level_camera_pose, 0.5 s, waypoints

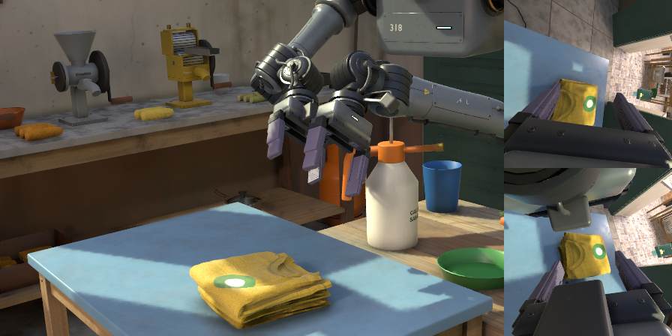R 61 328 1328, -13 65 -75, -70 -60 -39, 94. L 118 328 1226, -28 73 -62, -70 -59 -39, 94. Base. Camera 1337, -1 24 97, 100 6 0
R515582582487565425430440461094 L530582556472573438430441461094 B500500500

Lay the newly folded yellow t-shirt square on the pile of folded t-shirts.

done
